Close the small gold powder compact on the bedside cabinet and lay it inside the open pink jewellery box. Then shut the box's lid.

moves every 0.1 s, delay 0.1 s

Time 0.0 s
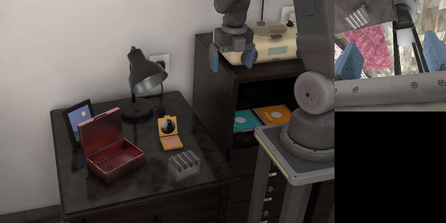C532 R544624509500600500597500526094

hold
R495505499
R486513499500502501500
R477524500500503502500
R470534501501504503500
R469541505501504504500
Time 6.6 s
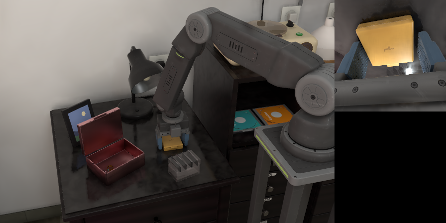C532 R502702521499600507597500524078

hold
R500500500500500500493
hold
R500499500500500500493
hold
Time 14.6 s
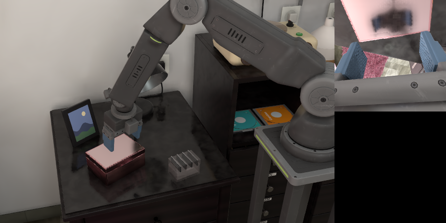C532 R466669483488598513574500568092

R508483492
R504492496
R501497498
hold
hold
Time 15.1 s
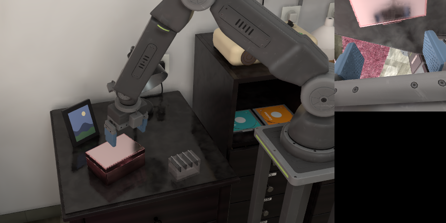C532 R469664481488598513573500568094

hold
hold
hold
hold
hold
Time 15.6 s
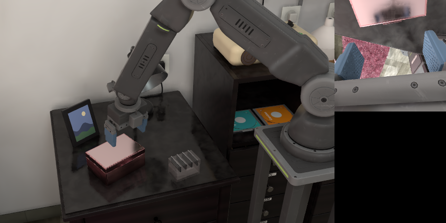C532 R469664481488598513573500568094

hold
hold
hold
hold
hold
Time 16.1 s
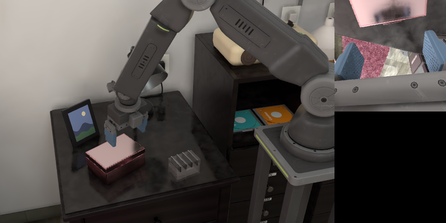C532 R469664481488598513573500568094

hold
hold
hold
hold
hold
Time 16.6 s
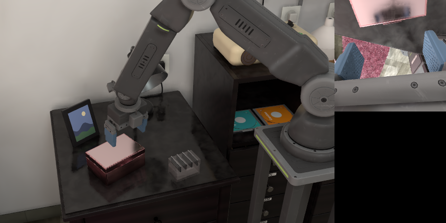C532 R469664481488598513573500568094

done
